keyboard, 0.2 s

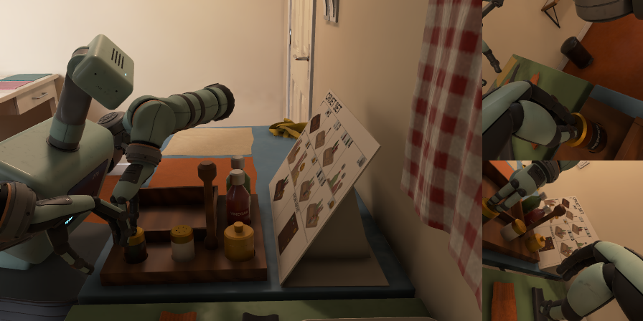R -189 309 461, 40 91 8, 63 -34 70, 40, tips 13 13 104, 18 66 105, 4 65 105. L -212 386 661, 1 100 0, 29 -1 96, 2, tips 13 -32 105, 18 -47 105, 3 -47 105. Base. Camera 482, -1 37 93, 100 2 0

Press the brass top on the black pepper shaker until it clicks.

R> x1 L> f3
